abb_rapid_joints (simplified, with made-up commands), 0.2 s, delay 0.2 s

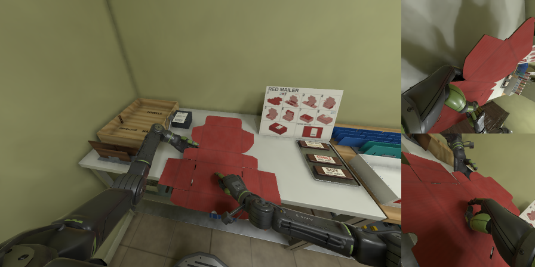R joints 45 42 -89 119 -10 -51 76, 419 -35 -11, 31 21 -93, 80 46 38, 0, tips 33 78 94, 30 114 120, 5 41 64, -10 37 59, -22 37 54. L joints 44 12 -2 49 70 -94 60, 572 115 72, -25 -97 4, -44 15 89, 62, tips 15 -11 125, 21 -88 126, 4 -88 125, -12 -86 122, -28 -85 109. Torso joints 453. Base. Camera 104 15 580, 74 14 -66, 18 -98 0
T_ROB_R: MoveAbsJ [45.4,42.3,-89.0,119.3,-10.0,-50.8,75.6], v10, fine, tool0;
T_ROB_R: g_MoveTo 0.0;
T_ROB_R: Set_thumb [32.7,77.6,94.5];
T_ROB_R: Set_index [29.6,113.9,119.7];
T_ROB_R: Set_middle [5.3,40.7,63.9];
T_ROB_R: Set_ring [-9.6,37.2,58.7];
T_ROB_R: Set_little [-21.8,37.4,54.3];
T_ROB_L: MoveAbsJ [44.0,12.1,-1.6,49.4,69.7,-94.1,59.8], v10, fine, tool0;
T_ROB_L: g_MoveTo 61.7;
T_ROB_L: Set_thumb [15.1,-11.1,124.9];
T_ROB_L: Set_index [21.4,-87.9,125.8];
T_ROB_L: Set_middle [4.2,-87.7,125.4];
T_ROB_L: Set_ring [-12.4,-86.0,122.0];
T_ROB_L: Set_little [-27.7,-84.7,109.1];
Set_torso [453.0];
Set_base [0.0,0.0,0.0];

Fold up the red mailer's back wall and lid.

T_ROB_R: MoveAbsJ [46.3,41.6,-89.6,118.3,-7.2,-51.9,74.5], v30, fine, tool0;
T_ROB_R: Set_thumb [32.6,77.6,95.2];
T_ROB_R: Set_index [26.6,103.6,123.9];
T_ROB_R: Set_middle [5.3,40.7,63.8];
T_ROB_R: Set_ring [-9.6,37.3,58.6];
T_ROB_R: Set_little [-21.7,37.5,54.3];
T_ROB_L: MoveAbsJ [41.8,12.5,-1.3,53.4,72.0,-94.8,48.5], v80, fine, tool0;
T_ROB_L: g_MoveTo 61.5;
T_ROB_L: Set_thumb [15.3,-8.5,124.6];
T_ROB_L: Set_index [21.3,-85.0,125.7];
T_ROB_L: Set_middle [4.3,-84.7,125.2];
T_ROB_L: Set_ring [-12.4,-85.7,121.4];
T_ROB_L: Set_little [-27.7,-87.4,109.1];
